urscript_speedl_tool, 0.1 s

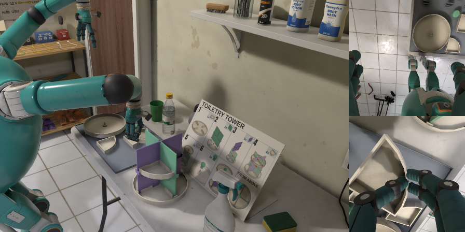R -146 711 1106, 2 100 -1, -46 0 -89, 0, tips 0 -6 144, 12 6 146, -12 6 146. L -406 406 1474, 0 100 0, 61 0 -79, 126, tips 0 75 145, 12 -74 147, -12 -74 147. Base. Camera 1571, 1 48 88, 100 -2 0

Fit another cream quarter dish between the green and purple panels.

speedl(in_tool([0.002, 0.213, -0.076, -0.04, -0.02, 1.14]), a=5) # right
rq_move(255) # right
set_thumb([0.000, 0.000, 0.000]) # right
set_index([0.000, 0.000, 0.000]) # right
set_middle([0.000, 0.000, 0.000]) # right
speedl(in_tool([0.000, 0.000, 0.000, 0.00, 0.00, 0.00]), a=5) # left
rq_move(0) # left
set_thumb([0.000, 0.000, 0.000]) # left
set_index([0.000, 0.000, 0.000]) # left
set_middle([0.000, 0.000, 0.000]) # left
set_base([0.000, 0.000, 0.00])
